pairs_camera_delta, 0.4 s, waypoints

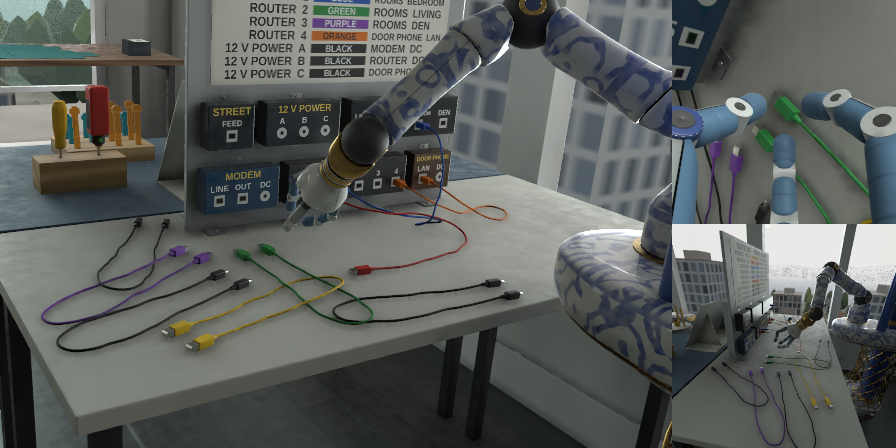R -72 -14 1386, -47 47 75, 39 87 -30, 29, tips 0 -22 147, 20 11 147, -20 12 147. Base. Camera 1315, 7 -95 -32

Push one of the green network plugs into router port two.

position x=-11 y=+21 z=+21 rotation rx=+0.0 ry=-0.6 rz=+0.3 grip=-1 thumb thumb_x=+0 thumb_y=+0 thumb_z=+0 index index_x=+0 index_y=+0 index_z=+0 middle middle_x=+0 middle_y=+0 middle_z=+0
